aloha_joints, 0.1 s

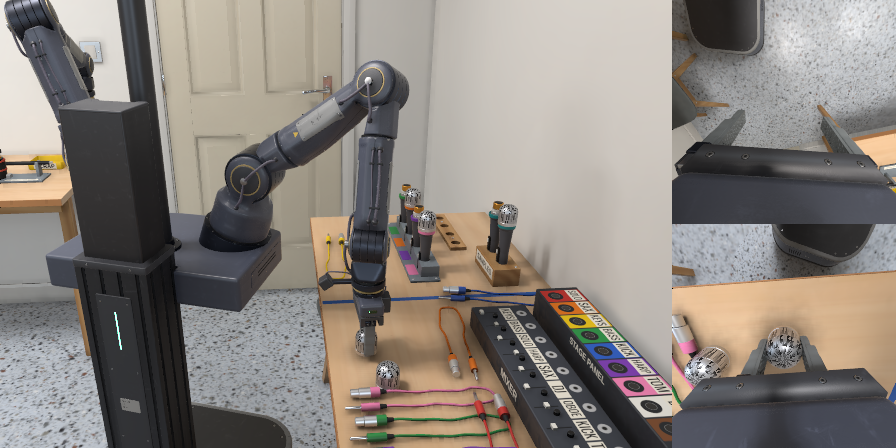R joints 90 35 -28 120 69 25 -106, -70 -487 25, 0 0 -100, 93 36 0, 45. L joints 24 3 -5 105 -19 63 -22, 336 427 288, 0 0 -100, 0 100 0, 110. Torso joints 536. Base. Camera -1109 -692 734, 89 23 -38, 25 -97 0
[0.422, 0.056, -0.086, 1.828, -0.336, 1.107, -0.379, 1.00, 1.574, 0.602, -0.497, 2.093, 1.210, 0.430, -1.851, 0.40, 0.536, 0.000, 0.000, 0.000]

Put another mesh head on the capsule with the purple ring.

[0.422, 0.057, -0.086, 1.828, -0.336, 1.106, -0.379, 1.00, 1.478, 0.525, -0.530, 2.131, 1.094, 0.417, -1.847, 0.30, 0.536, 0.000, 0.000, 0.000]
